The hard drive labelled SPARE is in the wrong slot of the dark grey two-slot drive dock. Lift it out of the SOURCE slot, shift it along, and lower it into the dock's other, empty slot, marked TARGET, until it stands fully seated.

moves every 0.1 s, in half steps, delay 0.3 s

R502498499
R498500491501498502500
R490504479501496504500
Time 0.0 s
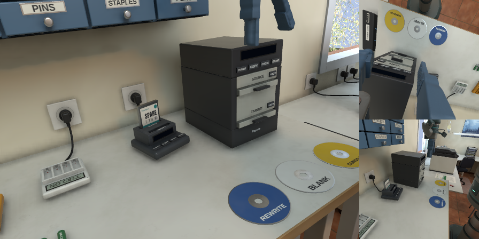C523 R537519384499600500414499449090e587399325

R474514454504490510500
R456528430507482515500
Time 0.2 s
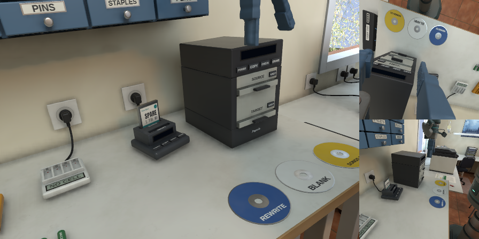C523 R537520384499600500414499449090e587399325

R438538419511478519500
R428542422511478519500
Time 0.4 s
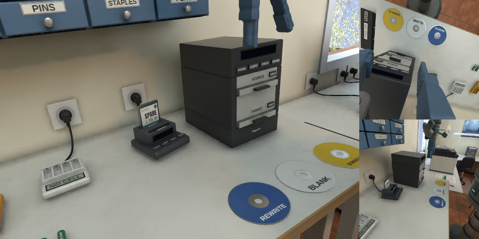C523 R535521380496600501416497446090e587398323

R418544441513478521500
R406548462514480522500
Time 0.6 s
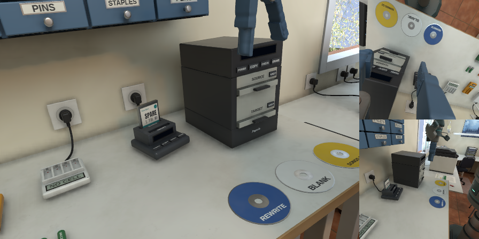C523 R531524374492600503419495441090e587398321

R400548491515486524500
R399546518518492524500
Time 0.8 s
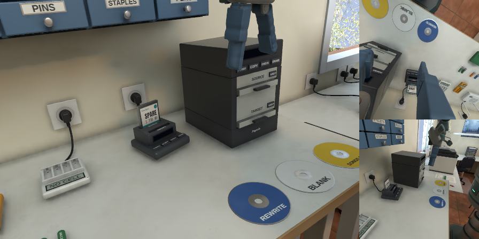C523 R521529366484598508425493434090e582398318

R403540544519496526500
R411538559522500526500
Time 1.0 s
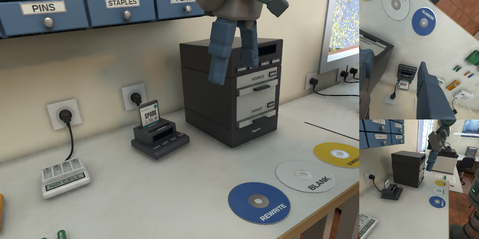C523 R513533364478597511429491430090e580399318

R418534573525504526500
R422530581529506525500
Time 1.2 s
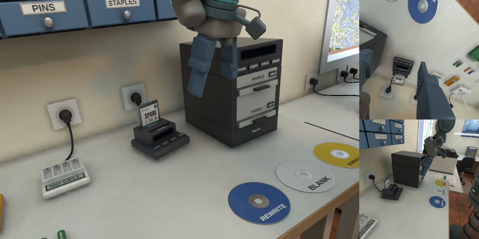C523 R501539368469593517432490428090e571405322

R425528588531506524500
R430528590531508524500
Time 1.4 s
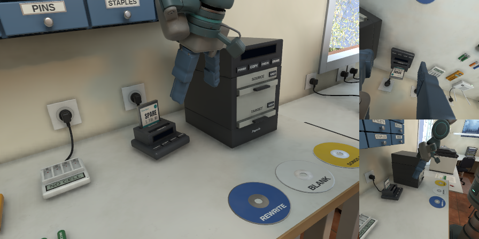C523 R492543375461589525432491427090e565410326

R437530589531508521500
R444530582530508519500
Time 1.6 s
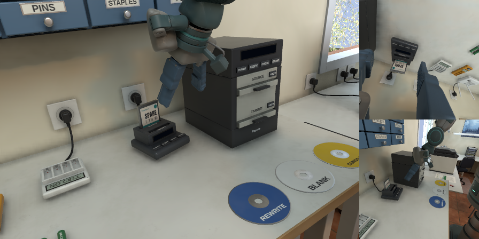C523 R485546384456583534431493428090e560416329

R458526568526508515500
R469520550520506511500
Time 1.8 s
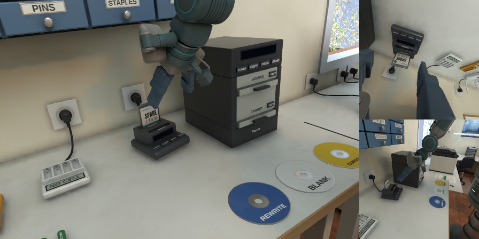C523 R480549390452578541430494429090e557419331

R482512531514504507500
R492506515
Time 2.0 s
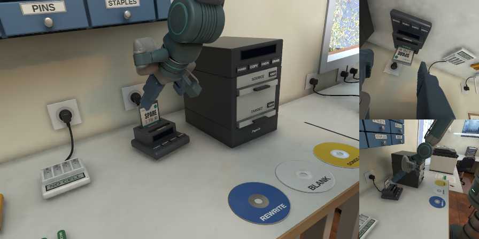C523 R474552398449571549428497430090e552426334

R500500506503502503500
hold
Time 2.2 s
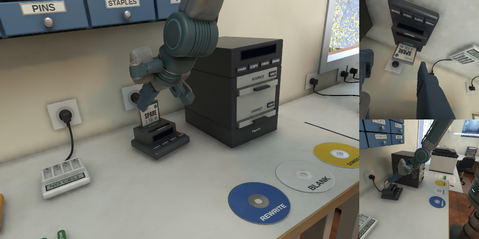C523 R471554403448566555427500432090e548433337

hold
R503498500
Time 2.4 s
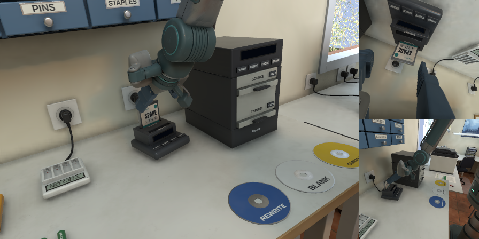C523 R470555404448565556427500432090e548434337

hold
hold
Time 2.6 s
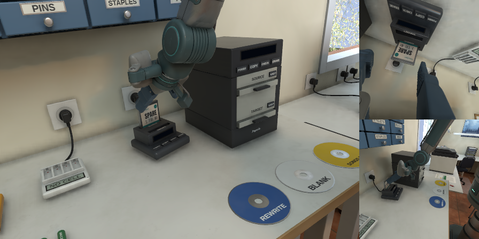C523 R470555404448564556427500432090e548434337

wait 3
R504494499
R506494498
hold
R504496499
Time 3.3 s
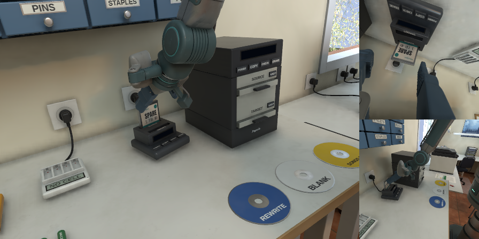C523 R470555404448564556427500432090e548434337

hold
hold
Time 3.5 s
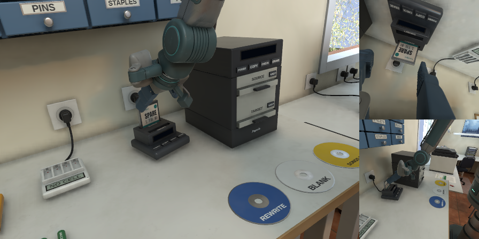C523 R471555404448564556427500432090e548434337

R500504506
R493512514
R485524526
R480530535
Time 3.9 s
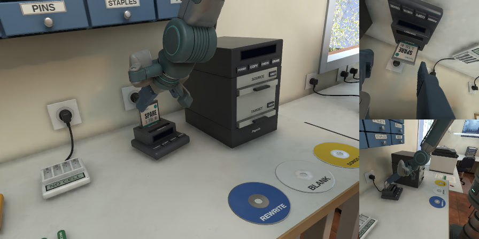C523 R471555404448564556427500432090e548434337

R477534538501498502500
R478532535
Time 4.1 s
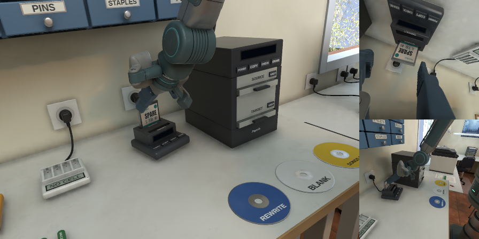C523 R469556406448564556426500432090e547437339

R482526528
R488518523
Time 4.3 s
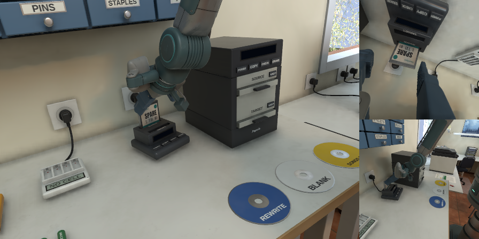C523 R468559408448564556426500432090e546440340

R493508514
R500504506
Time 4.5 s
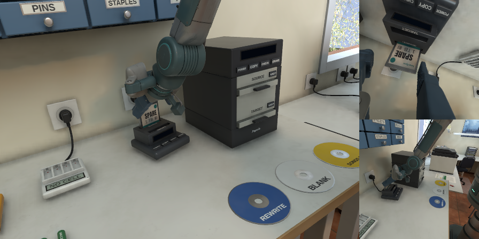C523 R464564413447564556427500432090e544447344

hold
hold
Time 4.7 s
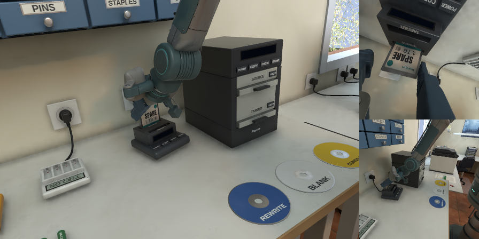C523 R463566415447564556427500432090e544449345

R502496499
R502496499500500500460
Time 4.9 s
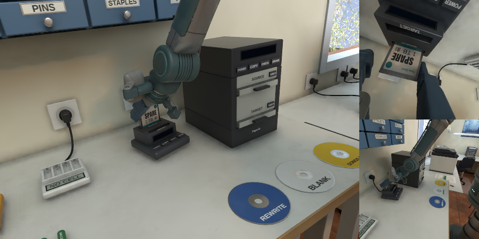C523 R463566416447564556427500432090e543449345

hold
hold
hold
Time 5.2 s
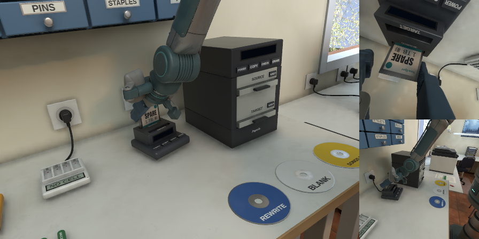C523 R463566416447564556427500432090e543449345

hold
hold
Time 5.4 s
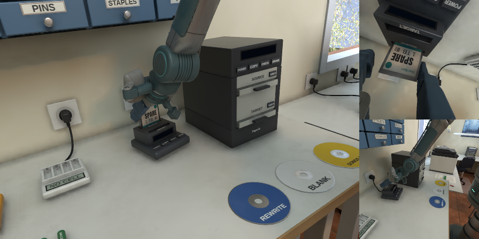C523 R463566416447564556427500432082e543449345

hold
hold
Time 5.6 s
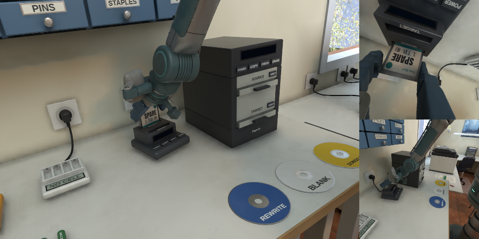C523 R463566416447564556427500432076e543449345

R503490500
R503484500
R503468500
R504458499
R504448499
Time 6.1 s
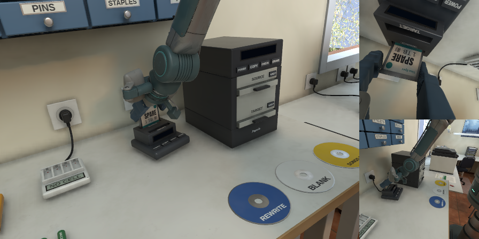C523 R463566416447564556427500432076e543449345

R507452496
R514458488
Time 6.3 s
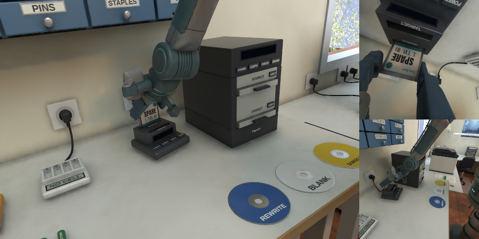C523 R463563416447564556427500432076e545446344

R524470479
R530484471
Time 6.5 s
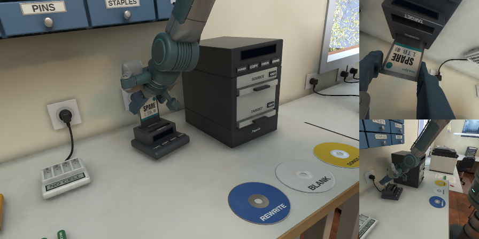C523 R463559416447564556427500432076e545444343

R532494470500502500500
R526504475
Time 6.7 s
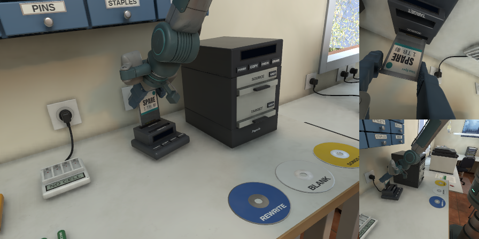C523 R464555415447564556427500432076e547440342

R521510482
R513510491
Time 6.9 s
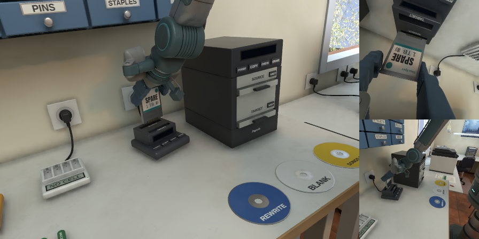C523 R466553412447564556427500432076e548437341

R507506496
hold
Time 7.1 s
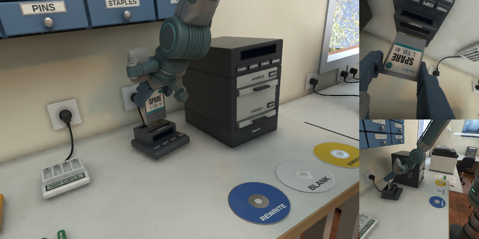C523 R469554409448564556426500432076e548436340

hold
hold
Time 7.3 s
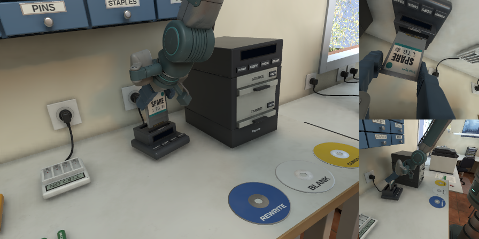C523 R470555408448564556427500432076e548436340

hold
hold
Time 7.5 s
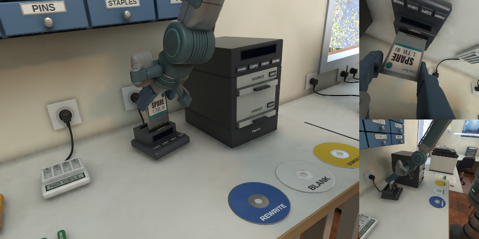C523 R470556408448564556426500432076e548436340

R503498497
R503502497
R503508497
R502510499
R502508499
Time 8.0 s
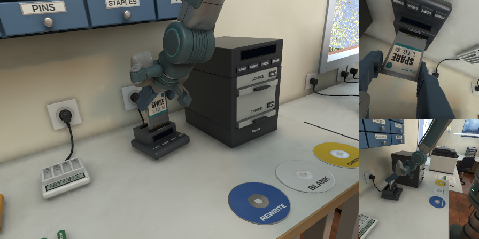C523 R470556408448564556426500432076e548436340

R503508497
R504508499
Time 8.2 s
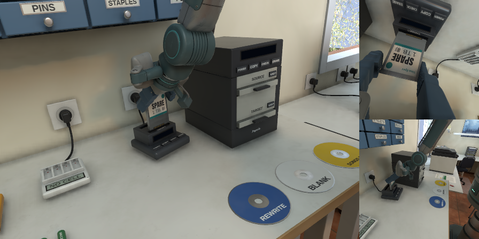C523 R470557408448564556426500432076e548437340

R504510499
R503508500
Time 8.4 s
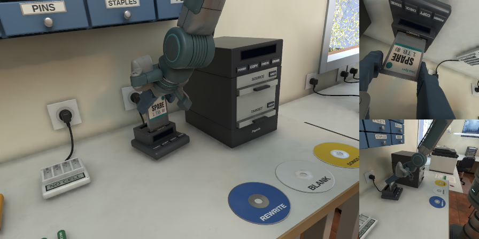C523 R470558408448564556426500432076e547438340

R504508499
R504508499
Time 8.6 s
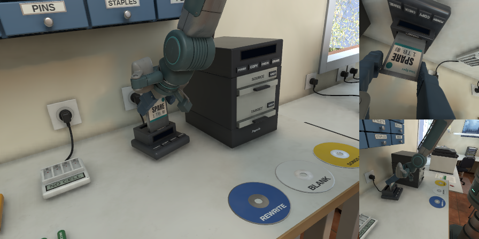C523 R470559408448564556426500432076e547439340

R504508499
R503510500
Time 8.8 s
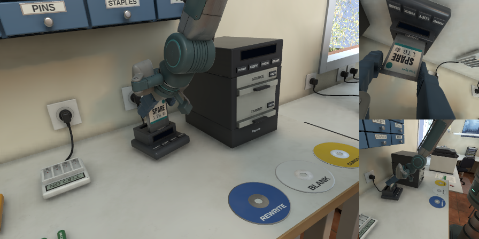C523 R470561408448564556427500432076e546440341

R502510499
R503510497
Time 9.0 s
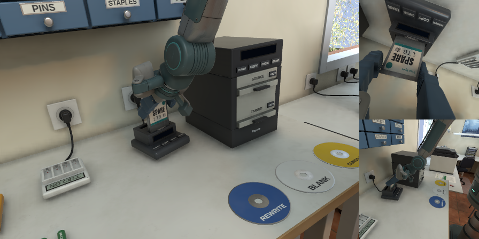C523 R470562408448564556427500432076e546440341

R503508497
R503508500
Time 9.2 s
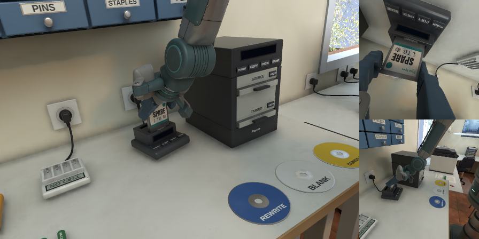C523 R470563408448564556426500432076e546441341

R503508500
R503508500
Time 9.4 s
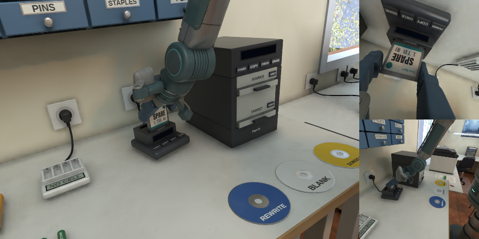C523 R470565408448564556426500432076e545443342

hold
R504496499
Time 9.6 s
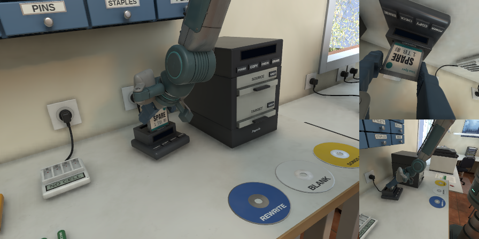C523 R470566408448564556426500432076e545443342

hold
hold
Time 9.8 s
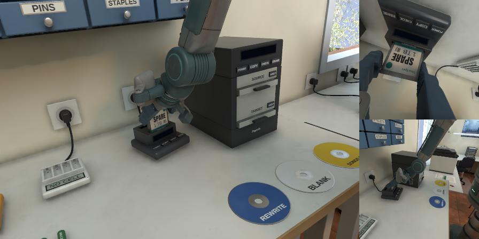C523 R470566408448564556426500432076e545444342

hold
hold
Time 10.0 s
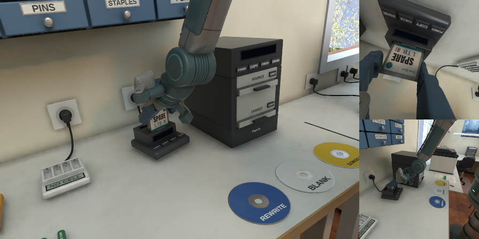C523 R470566408448564556426500432076e545444342

R502496499
R502496499500500500514
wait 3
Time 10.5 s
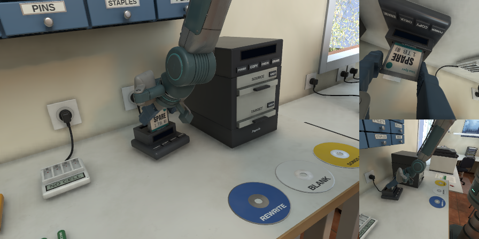C523 R470566408448564556426500432076e545444342

R505494496
R506490489
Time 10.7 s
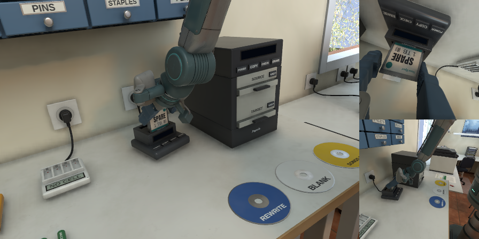C523 R470566408448564556426500432090e545444342

R513478481
R522466470
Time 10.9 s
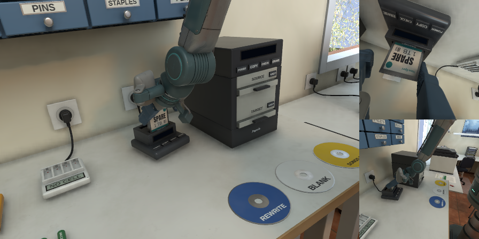C523 R470566408448564556426500432090e545444342

R530452461
R537444455
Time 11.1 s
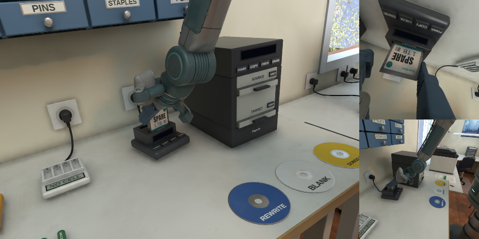C523 R470565407448564556426500432090e545443342

R540438455
R541436459
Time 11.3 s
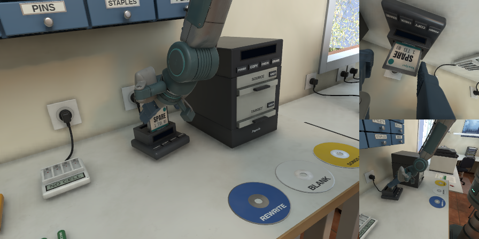C523 R473562404448564556427500432090e547437339

R537442466
R529454472
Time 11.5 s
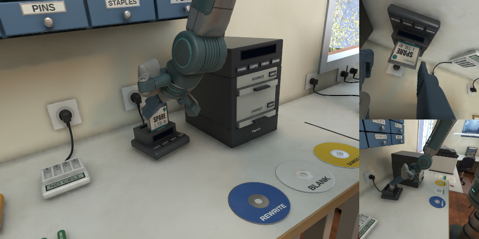C523 R476556399448564556427500432090e550430335

R520470480
R512482490
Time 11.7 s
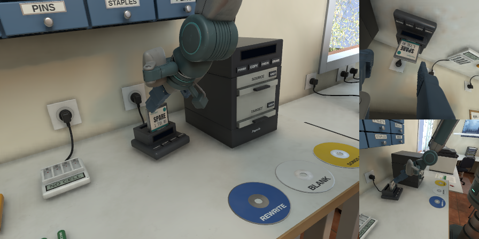C523 R480550395448564556426500432090e553424332

hold
R504496499
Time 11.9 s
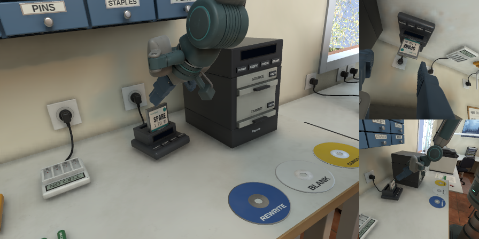C523 R482547393448564556426500432090e554422331

hold
hold
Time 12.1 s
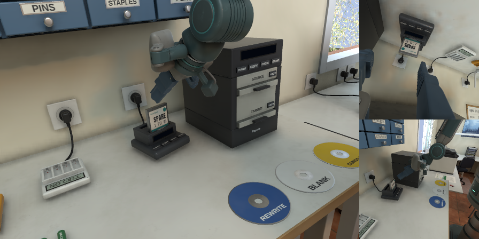C523 R483545392448564556427500432090e555420330

hold
hold
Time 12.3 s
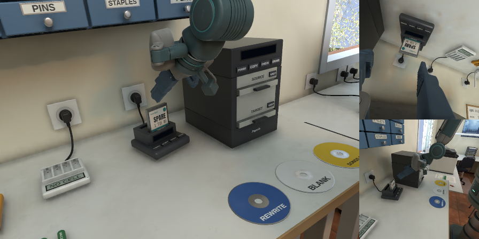C523 R483545392448564556426500432090e556420330

hold
hold
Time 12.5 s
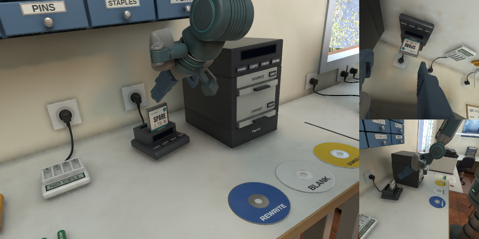C523 R483545392448564556426500432090e556420330

hold
hold
